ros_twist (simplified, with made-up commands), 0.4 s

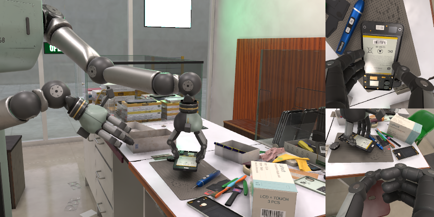R 599 -57 149, 72 40 -57, 60 -77 22, 0, tips 0 0 145, 23 11 108, 0 11 108, -23 11 108. L 714 127 62, -1 1 -100, -97 -23 1, 54, tips 0 34 145, 23 -38 146, 0 -38 146, -23 -37 147. Camera 1013 -813 417, -37 91 -20, 92 38 1

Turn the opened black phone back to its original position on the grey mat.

right_twist: {linear: {x: 0.000, y: 0.000, z: 0.000}, angular: {x: 0.00, y: 0.00, z: 0.00}}
right_gripper: {position: 0.000}
right_thumb: {thumb_x: 0.000, thumb_y: 0.000, thumb_z: 0.000}
right_index: {index_x: 0.000, index_y: 0.000, index_z: 0.000}
right_middle: {middle_x: 0.000, middle_y: 0.000, middle_z: 0.000}
right_ring: {ring_x: 0.000, ring_y: 0.000, ring_z: 0.000}
left_twist: {linear: {x: 0.012, y: 0.001, z: -0.043}, angular: {x: -0.01, y: 0.00, z: -0.49}}
left_gripper: {position: 0.039}
left_thumb: {thumb_x: 0.000, thumb_y: 0.000, thumb_z: 0.000}
left_index: {index_x: 0.000, index_y: 0.000, index_z: 0.000}
left_middle: {middle_x: 0.000, middle_y: 0.000, middle_z: 0.000}
left_ring: {ring_x: 0.000, ring_y: 0.000, ring_z: 0.000}
